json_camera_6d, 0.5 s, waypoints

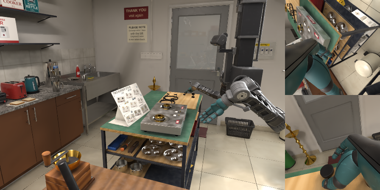R 573 -45 2468, -60 49 64, 63 -21 75, 37, tips 15 11 125, 15 83 125, 6 44 75, -10 40 66. L 333 135 1003, -75 66 1, -12 -13 -98, 96, tips 15 12 123, 21 -106 124, 4 -106 125, -13 -107 122. Base. Camera 1496, 0 -97 -26
{"right": {"position": [0.573, -0.045, 2.468], "rotation": [-0.503, -0.846, 0.178, 0.625, -0.214, 0.751], "gripper": 0.037, "thumb": [0.015, 0.011, 0.125], "index": [0.015, 0.083, 0.125], "middle": [0.006, 0.044, 0.075], "ring": [-0.010, 0.040, 0.066]}, "left": {"position": [0.333, 0.135, 1.003], "rotation": [0.651, 0.737, -0.181, -0.125, -0.131, -0.984], "gripper": 0.096, "thumb": [0.015, 0.012, 0.123], "index": [0.021, -0.106, 0.124], "middle": [0.004, -0.106, 0.125], "ring": [-0.013, -0.107, 0.122]}, "base": [0.000, 0.000, 0.000]}

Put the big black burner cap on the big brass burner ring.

{"right": {"position": [0.561, -0.031, 2.481], "rotation": [-0.503, -0.846, 0.177, 0.625, -0.214, 0.751], "gripper": 0.037, "thumb": [0.015, 0.010, 0.124], "index": [0.015, 0.083, 0.125], "middle": [0.006, 0.044, 0.075], "ring": [-0.010, 0.040, 0.067]}, "left": {"position": [0.333, 0.134, 1.003], "rotation": [0.651, 0.737, -0.181, -0.125, -0.131, -0.984], "gripper": 0.096, "thumb": [0.015, 0.012, 0.123], "index": [0.021, -0.106, 0.124], "middle": [0.004, -0.106, 0.125], "ring": [-0.013, -0.107, 0.122]}, "base": [0.000, 0.000, 0.000]}
